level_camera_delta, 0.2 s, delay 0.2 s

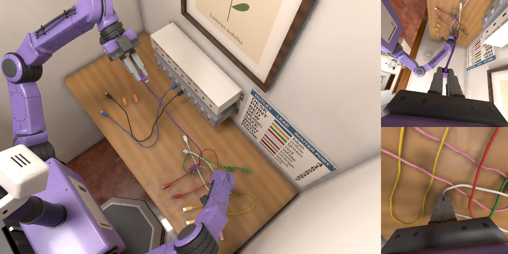R 141 1203 240, 7 99 8, -76 0 65, 4. L -141 690 473, 49 65 -58, 76 0 65, 14. Base. Camera 1220, 1 91 40, 100 -1 0

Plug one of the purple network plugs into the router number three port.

R501501500500500500496 L496492505500495500486 B500500500
